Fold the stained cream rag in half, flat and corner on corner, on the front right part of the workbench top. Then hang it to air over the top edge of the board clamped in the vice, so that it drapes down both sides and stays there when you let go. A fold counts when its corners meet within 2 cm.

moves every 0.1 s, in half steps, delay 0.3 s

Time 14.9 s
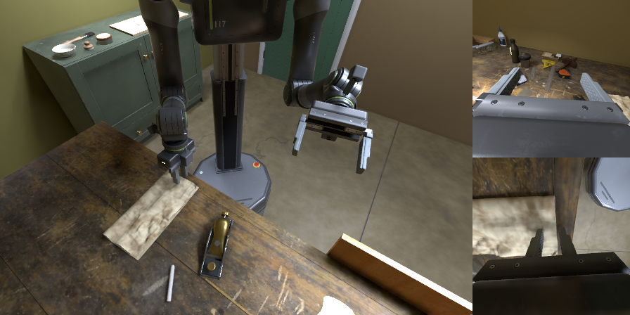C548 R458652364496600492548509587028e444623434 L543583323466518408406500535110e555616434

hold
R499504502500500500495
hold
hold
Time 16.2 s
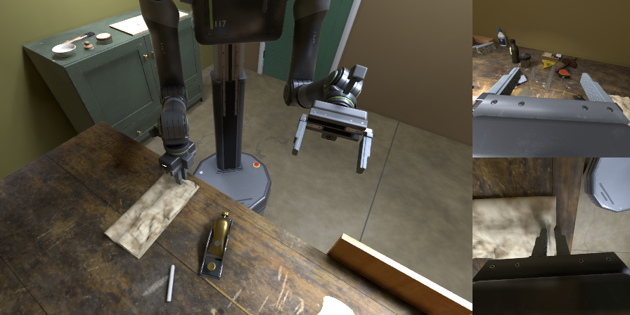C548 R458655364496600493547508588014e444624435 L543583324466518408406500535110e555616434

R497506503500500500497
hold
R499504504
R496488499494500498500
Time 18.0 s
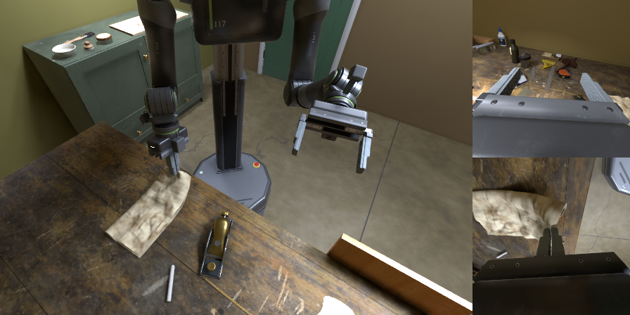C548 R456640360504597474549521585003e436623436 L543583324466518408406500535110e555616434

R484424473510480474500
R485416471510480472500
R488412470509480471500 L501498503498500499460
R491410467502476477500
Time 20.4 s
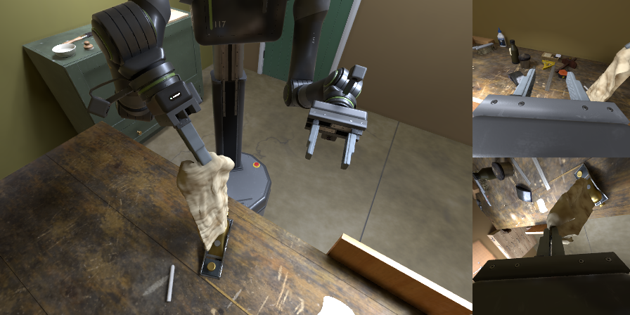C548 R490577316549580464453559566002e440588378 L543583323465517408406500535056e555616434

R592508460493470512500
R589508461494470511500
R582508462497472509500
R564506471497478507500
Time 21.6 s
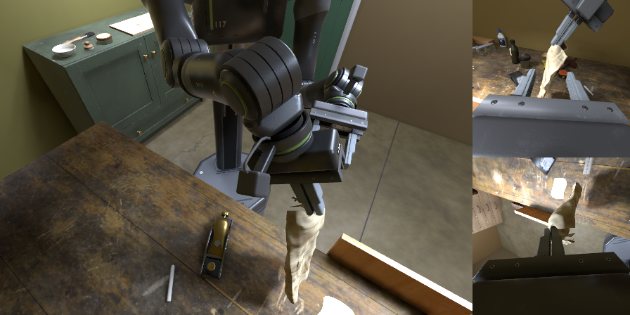C548 R531581296546587482419550530002e474558368 L543583323465517408406500535056e555616434

R493498506
L497498503
hold
hold
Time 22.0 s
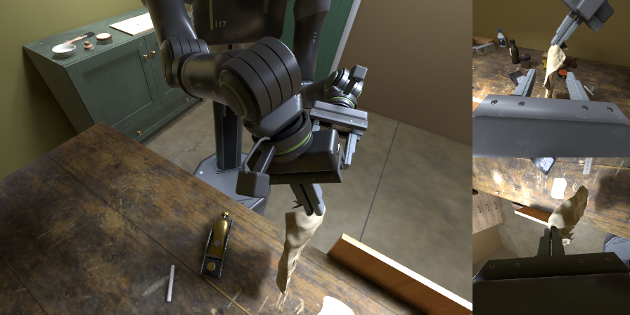C548 R531581296546587482419550531002e474558368 L543583323465517408406500535056e555616434

L499498502
hold
hold
hold
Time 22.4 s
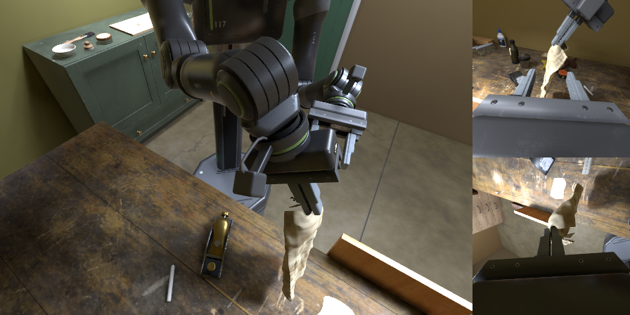C548 R531581296547587482419550531002e473559368 L543583323465517408406500535056e555616434

hold
hold
hold
hold
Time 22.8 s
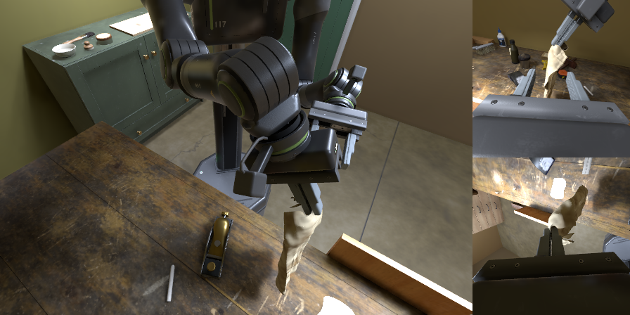C548 R531581296546587482419550531002e473558368 L543583323465517408406500535056e555616434

hold
hold
hold
hold
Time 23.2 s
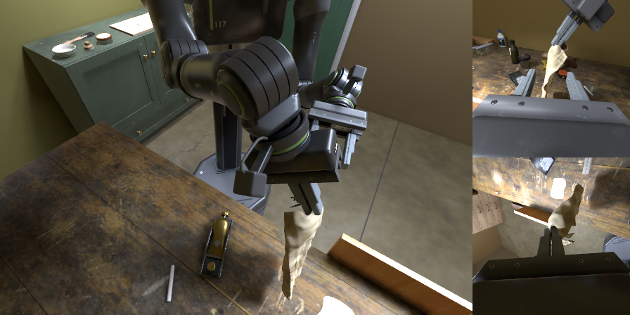C548 R531581296546587482419550531002e473558368 L543583323465517408406500535056e555616434

hold
hold
hold
hold
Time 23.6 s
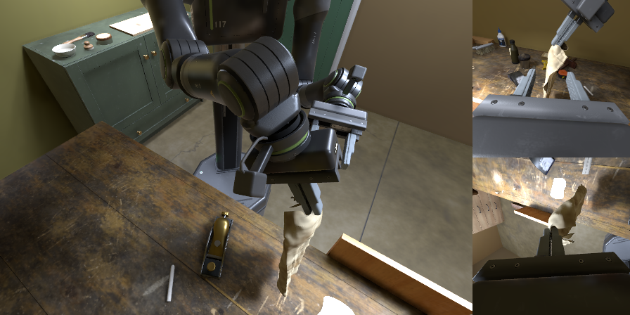C548 R531581296546587482419550531002e473558368 L543583323465517408406500535056e555616434

hold
hold
L495516492500500500479
L489534479
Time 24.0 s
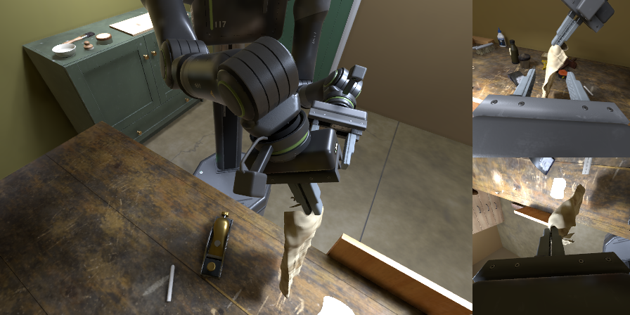C548 R531581296546587482419550531002e473558368 L543583323465517408406500535056e555616434

L484550468
L481556459
L477546447
L474530437
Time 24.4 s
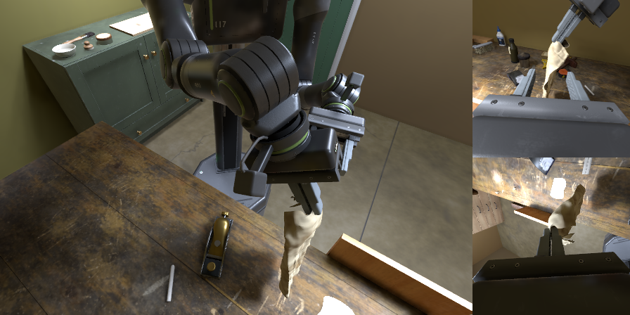C548 R531581297546587482419550531002e473559368 L542587321465517408406500535050e554616434

L472516432
L471508428
L471504428
L473500435
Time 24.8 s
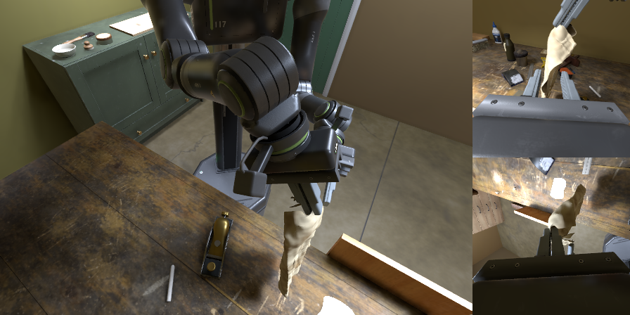C548 R531581296546587482419550531002e473558368 L537597309465517408407500536035e552613429

L484484464
L496466494
L503458516
L505454526
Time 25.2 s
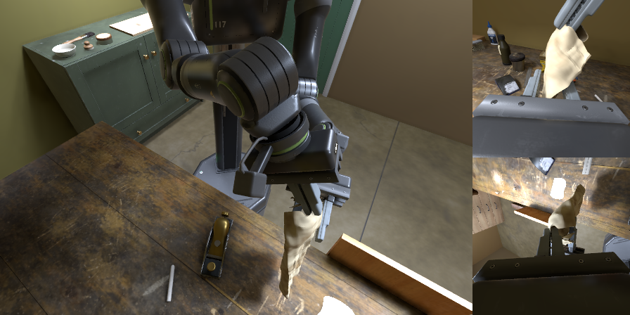C548 R531581296547587482419550531002e473559368 L531599292465517408407500536035e551604416

L507460526
L505468521
L502480511
hold
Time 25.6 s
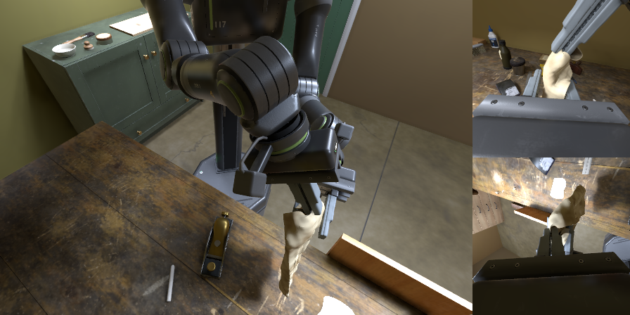C548 R531580297547587482419550531002e473559368 L531592294465517408406500535035e551603415

hold
hold
hold
hold
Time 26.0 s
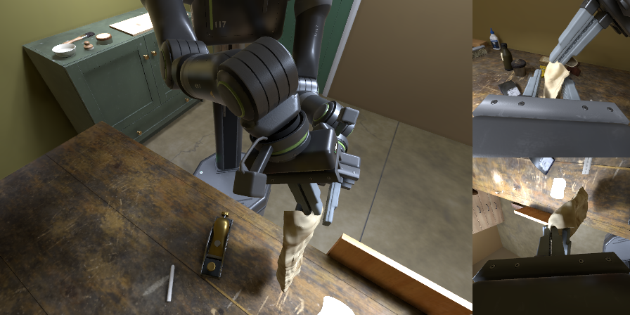C548 R531581296547587482419550531002e473559368 L531587296465517408406500535035e551604416

hold
hold
hold
hold
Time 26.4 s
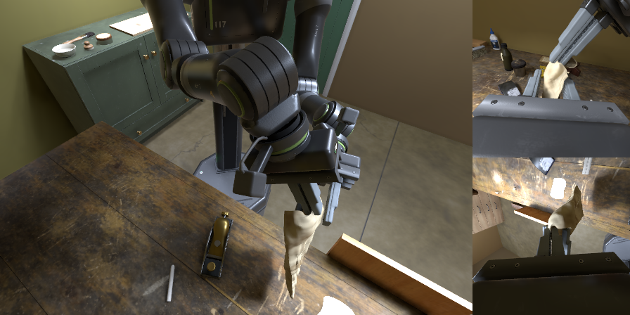C548 R531581296547587482419550531002e473559368 L531587296465517408406500535035e551604416

hold
hold
hold
hold
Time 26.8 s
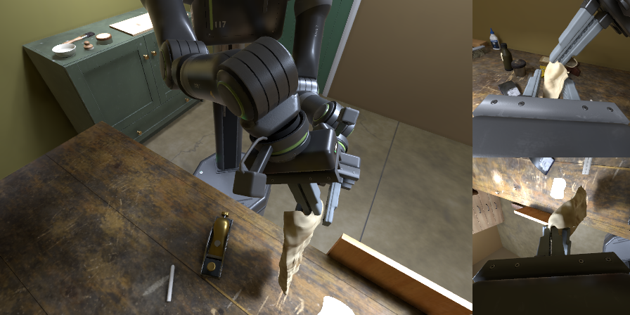C548 R531581296547587482419550531002e473559368 L531587296465517408406500535035e551604416

hold
hold
hold
hold
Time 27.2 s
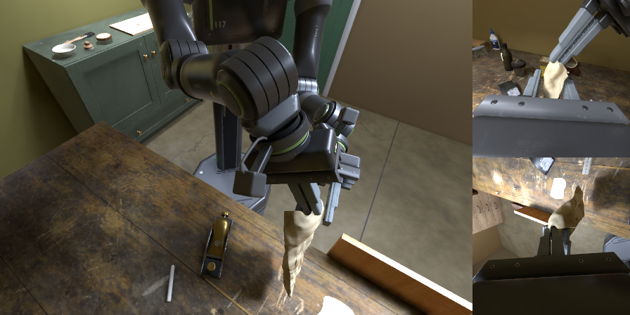C548 R531581296547587482419550531002e473559368 L531587296465517408406500535035e551604416

hold
hold
hold
hold
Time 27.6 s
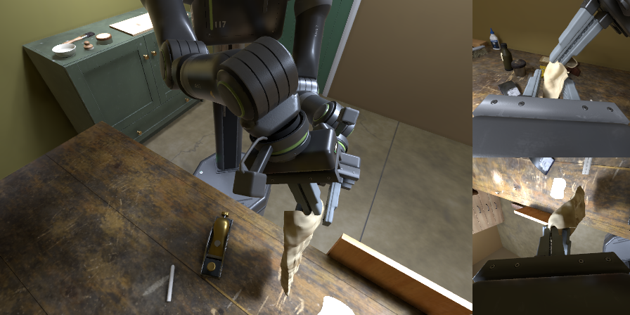C548 R531581296547587482419550531002e473559368 L531587296465517408406500535035e551604416

hold
hold
hold
hold
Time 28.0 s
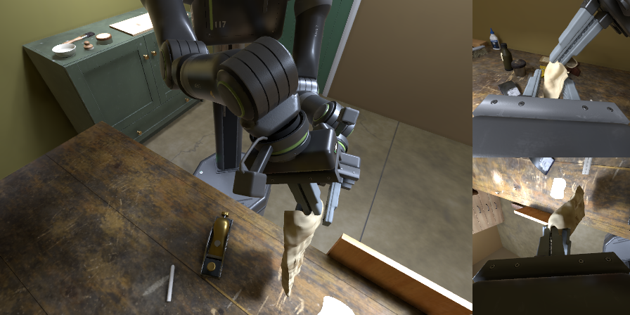C548 R531581296547587482419550531002e473559368 L531587296465517408406500535035e551604416

hold
hold
L500498504500500500465
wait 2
L499498502
hold
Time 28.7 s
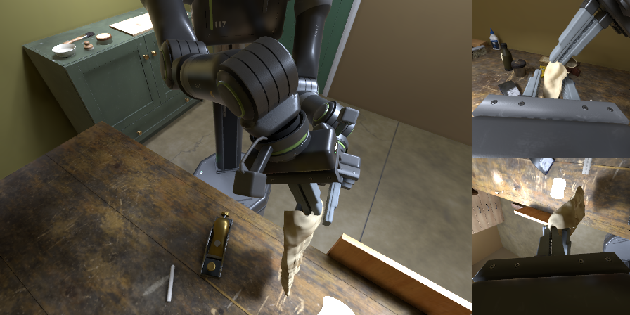C548 R531581296547587482419550531002e473559368 L531587296465517408406500535035e551604416

hold
hold
hold
hold
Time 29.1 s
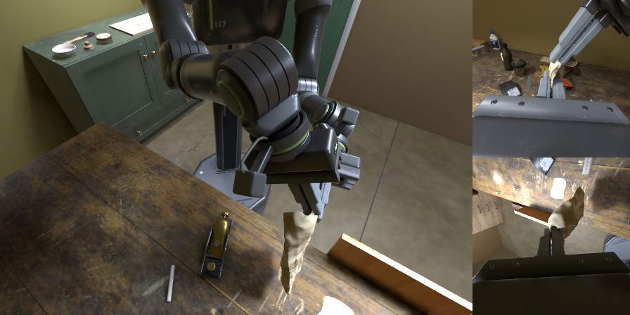C548 R531581296547587482419550531002e473559368 L531587296465517408406500535003e551604416

hold
hold
hold
hold
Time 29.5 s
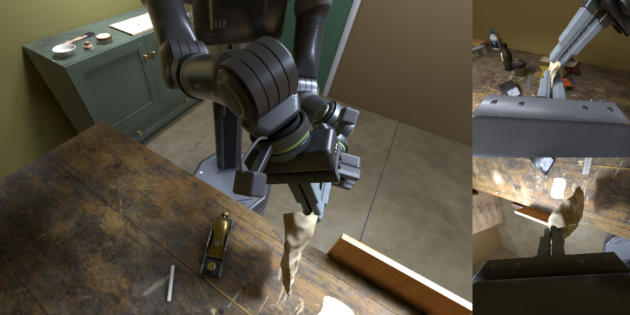C548 R531581296547587482419550531002e473559368 L531587296465517408406500535003e551604416

hold
hold
hold
hold
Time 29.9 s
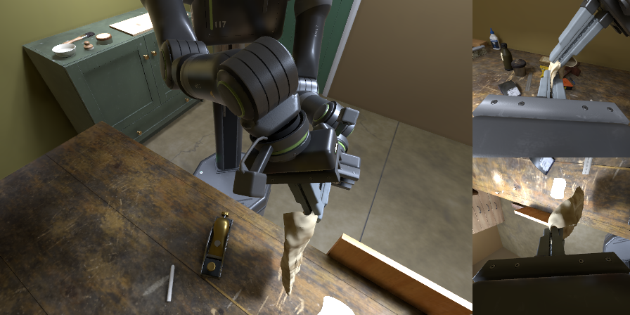C548 R531581296547587482419550531002e473559368 L531587296465517408406500535003e551604416

R498498506500498500522
hold
R499498504500500500500
hold
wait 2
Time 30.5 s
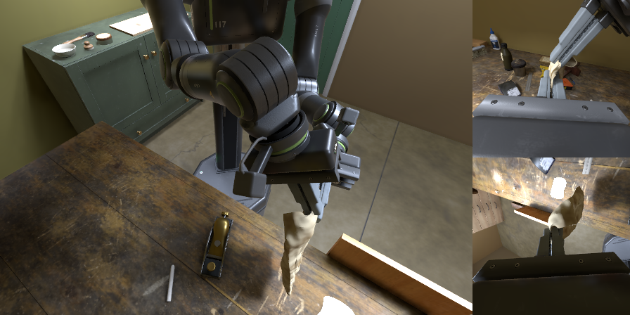C548 R531581296547587482419550530002e473559368 L531587296465517408406500535003e551604416

hold
R490488509
R477472515
R454464515 L510500495500494500500
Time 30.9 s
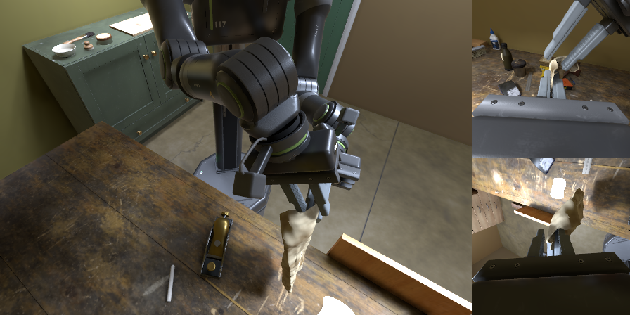C548 R531581296547587482419550531024e473558368 L532587296465517408406500535003e551604416

R431466515 L530504483500484500500
R412478512 L547510471500474500500
R402494506 L560516465500468500500
R399502503 L564516466500466500500
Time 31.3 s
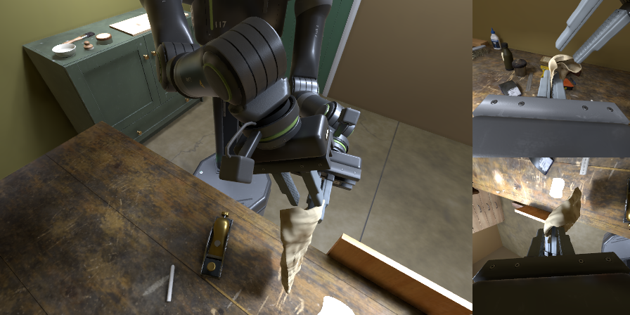C548 R526576298547587482419550530024e470560367 L533588295467517407406500534003e551604416

R398504505 L566514471500466500500
R398504505 L561514480500464500500
R398504505 L553512490500464500500
R401504504 L548510497500464500500
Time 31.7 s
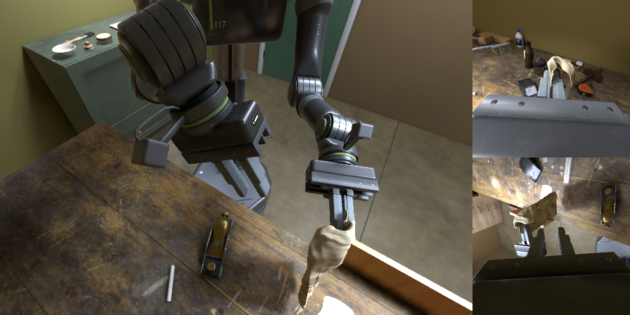C548 R505574299547586482419550531024e455566366 L545591288488518402401500513003e553601412

R407504504 L548510498500464500500
R424504504 L549510501500464500500
R445502503 L551512506500464500500
R471498504 L555512508500464500500
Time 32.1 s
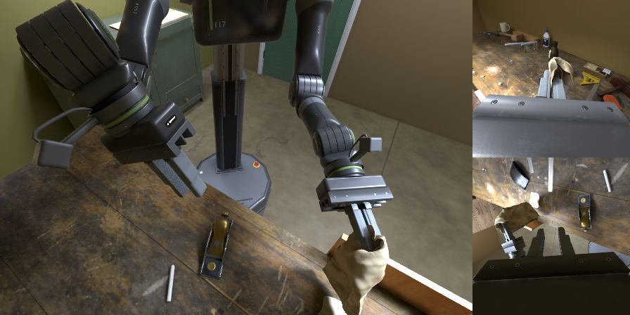C548 R482575299547586482419550530024e438569367 L557594284514518403401500486003e553599410

R490498505 L555510508500464500500
L552510511498464499500
R503498503 L548508514498464499500
L545508521499466502500
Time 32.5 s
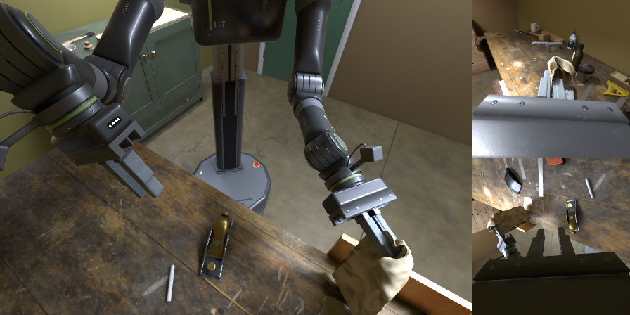C548 R469576299547586482419550530024e428569368 L567598283539518410408500461003e552595407

L543508529499472502500
L545510545497478503500
L551510564494480504500
L549518569493482506500
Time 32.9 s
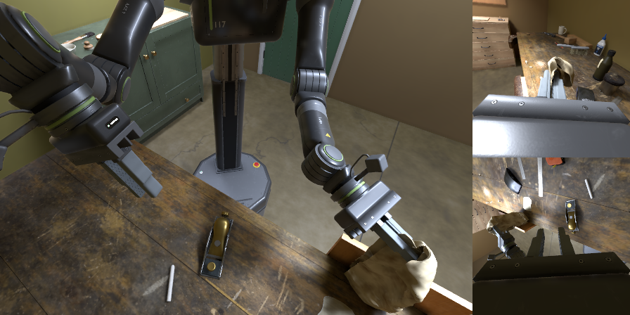C548 R469576299547587482419550530024e428569368 L577600285559517421420500440003e551589402

L543530567491484507500
L535544556486488510500
L527556542483492511500
L520560531480494514500
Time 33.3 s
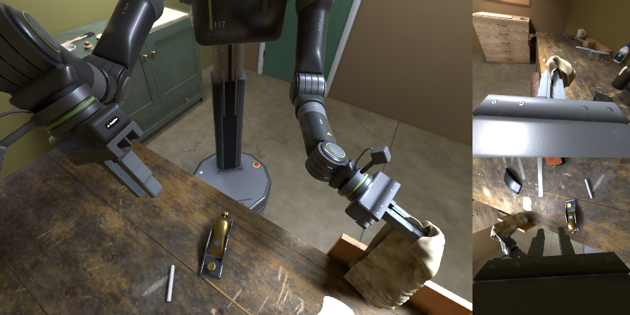C548 R469576299547587482419550531024e428569368 L588604297572517432432495427003e553597408

L516560525477494517500
L513556522474494518500
L512552519473496520500
L511548517475496521500
